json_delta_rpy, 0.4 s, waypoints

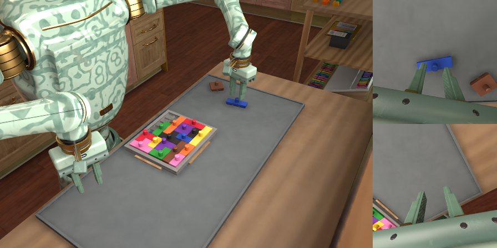R 434 -302 917, 0 0 -100, -35 -94 0, 34. L 505 303 856, -1 0 -100, -97 25 1, 32. Base. Camera 929 -578 1491, -47 63 -62, 82 57 -3

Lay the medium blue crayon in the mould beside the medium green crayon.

{"left": {"position": {"x": 0.3, "y": 1.5, "z": -21.6}, "rotation": {"roll": 0.0, "pitch": 0.1, "yaw": 0.0}, "grip": 0.21}, "base": {"forward": 0.0, "left": -0.1, "turn_left": 0.0}}
